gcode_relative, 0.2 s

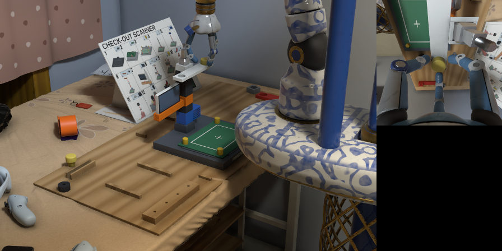R 442 -126 261, 2 -3 -100, 84 -54 3, 41, tips 0 -29 147, 25 14 146, -25 14 147. Base. Camera -429 1369 829, 48 -77 -42, -85 -53 -1

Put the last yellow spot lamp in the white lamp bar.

G91 G1 X0.0 Y0.0 Z3.8 A0.0 B0.0 C0.0 S41.6
